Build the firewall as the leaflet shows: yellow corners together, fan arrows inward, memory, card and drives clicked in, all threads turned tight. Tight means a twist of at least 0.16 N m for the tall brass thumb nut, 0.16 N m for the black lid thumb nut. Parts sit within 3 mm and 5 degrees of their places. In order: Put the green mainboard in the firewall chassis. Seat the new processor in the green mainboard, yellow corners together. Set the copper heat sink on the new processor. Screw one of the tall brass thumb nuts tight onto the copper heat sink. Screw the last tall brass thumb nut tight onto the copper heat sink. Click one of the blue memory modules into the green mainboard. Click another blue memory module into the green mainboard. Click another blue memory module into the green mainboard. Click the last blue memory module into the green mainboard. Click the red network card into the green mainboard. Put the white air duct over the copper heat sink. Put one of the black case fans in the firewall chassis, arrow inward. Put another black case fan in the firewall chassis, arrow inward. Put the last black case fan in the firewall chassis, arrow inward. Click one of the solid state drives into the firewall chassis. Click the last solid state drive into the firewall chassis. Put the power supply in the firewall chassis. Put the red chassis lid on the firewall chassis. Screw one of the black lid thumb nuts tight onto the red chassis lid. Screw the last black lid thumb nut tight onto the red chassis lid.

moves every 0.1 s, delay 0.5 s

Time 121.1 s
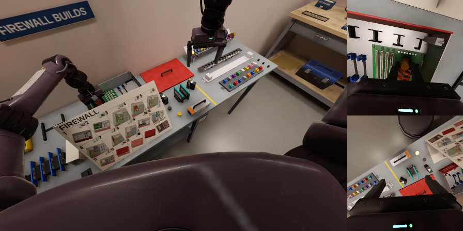C561 R531584357500600500401500483110e578502298 L392653348500600500426500433029e394569276

L501499498500544500500
L501499498500553501500
L501499498500554501500
L501499498500554500500
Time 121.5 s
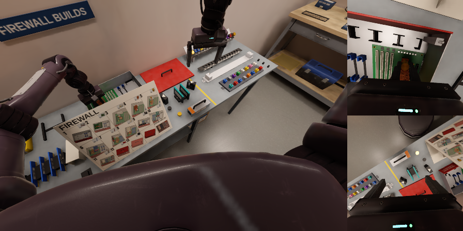C561 R531584357500600500401500483110e578502298 L392653348500600500425500434020e394569276

L501499498500554501500
L501499498500555501500
L501499499500555501500e504487507
L501499498500554501500
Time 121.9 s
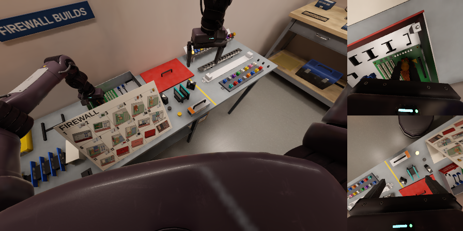C561 R531585357500600500401500483110e578502298 L392653348500600501400500502020e393565276

L501499498500554501500
L501499498500555501500e505490508
L501498498500555501500
L501498498500554501500
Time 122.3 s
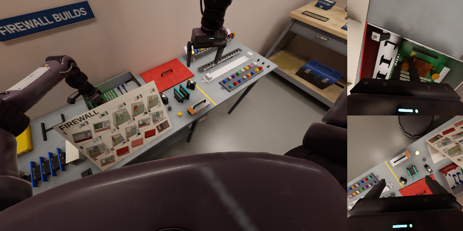C561 R531584357500600500401500483110e578502298 L392653348500600500434500575020e393561277

L501498498500554500500
R501499498 L501498498500554500500
L501498498500554500500
L501498498500555500500
